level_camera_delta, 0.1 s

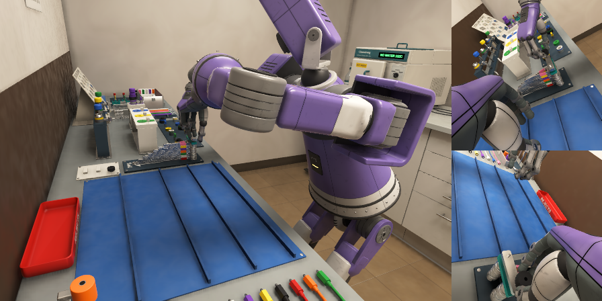R -133 337 1090, 0 100 0, -37 0 -93, 18, tips 15 30 124, 24 63 125, 6 63 125, -10 43 56. L -84 285 837, 0 100 0, 61 0 -79, 31, tips 15 -24 125, 24 -70 126, 7 -70 126, -10 -41 66. Base. Camera 462, 1 37 93, 100 -3 0

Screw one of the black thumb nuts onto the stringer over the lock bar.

R500507500500500500485t502511497i499494499m500495498r500500500 L500500500500500500501t500500500i500500500m500500500r500500500 B500500500
